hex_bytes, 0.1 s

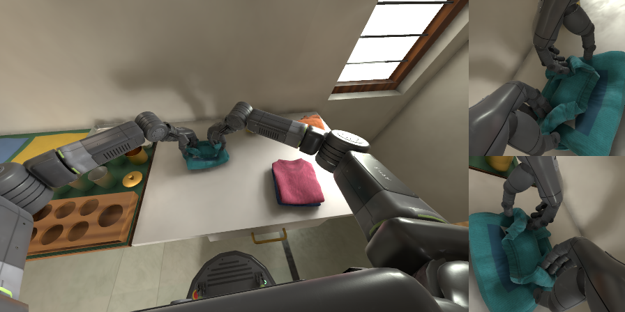R -70 504 479, 0 100 0, -78 0 62, 33, tips 15 23 124, 21 71 125, 4 70 125, -12 71 122, -27 73 109. L -190 505 456, -1 100 -1, -45 -1 -89, 33, tips 15 -23 124, 21 -71 125, 4 -70 125, -13 -70 122, -27 -72 109. Base. Head -8 48. Camera 1380, 0 77 64, 100 -1 0

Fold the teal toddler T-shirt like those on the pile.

7AD8608027C980184FA968008267FA8008008008008008007FC7E38017FC7DA8007C079180383E8067DEAAD800800800800800800800800800800800800800800800800800800800800
